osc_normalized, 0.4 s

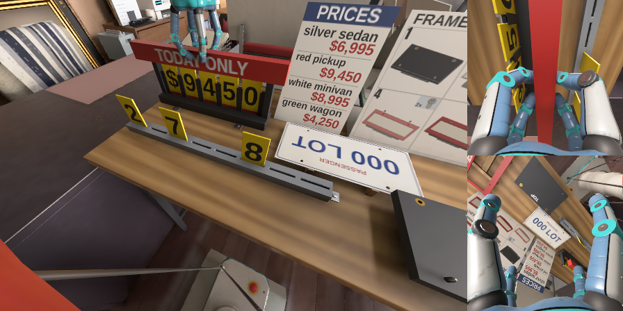R 329 -300 496, 0 0 -100, 0 100 0, 126, tips 0 -73 123, 72 0 123, 0 72 123, -72 0 123. L 486 267 200, -1 0 -100, -70 -71 0, 31, tips 0 22 122, 22 0 122, 0 -22 122, -22 0 122. Base. Head 24 50. Camera 146 31 322, 59 26 -77, 41 -91 0

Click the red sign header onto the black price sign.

[0.002, 0.000, 0.000, 0.000, 0.000, 0.000, -1.00, 0.000, 0.000, 0.000, 0.000, 0.000, 0.000, 0.000, 0.000, 0.000, 0.000, 0.000, 0.000, 0.381, 0.151, -0.042, 0.000, 0.000, 0.000, 0.74, 0.000, 0.000, 0.000, 0.000, 0.000, 0.000, 0.000, 0.000, 0.000, 0.000, 0.000, 0.000, 0.000, 0.000, 0.000, 0.000, 0.000]
